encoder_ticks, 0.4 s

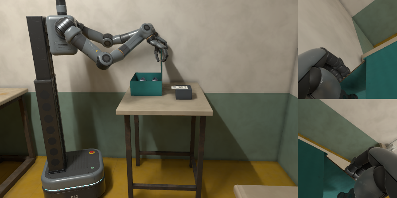R joints 39 17 -18 90 -4 -101 53, 666 -225 1076, -1 -5 -100, 83 -56 2, 22, tips 17 28 123, 25 66 124, 6 67 124, -14 65 121. L joints 61 13 -12 52 15 -72 14, 796 177 1081, 2 4 -100, -100 7 -1, 24, tips 17 -27 123, 25 -67 124, 6 -67 124, -14 -65 121. Torso joints 747. Base. Camera 209 -1752 1318, 22 92 -31, 97 -24 -1
2496,2246,1842,3068,2003,902,2648,22,17,28,123,25,66,124,6,67,124,-14,65,121,2743,2199,1915,2639,2220,1233,2209,24,17,-27,123,25,-67,124,6,-67,124,-14,-65,121,747,0,0,2048

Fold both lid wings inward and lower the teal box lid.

2481,2243,1841,3068,1995,917,2663,15,17,34,123,25,63,124,6,65,124,-15,64,121,2734,2196,1918,2634,2220,1247,2216,22,17,-28,123,25,-68,124,6,-66,125,-14,-64,121,747,0,0,2048
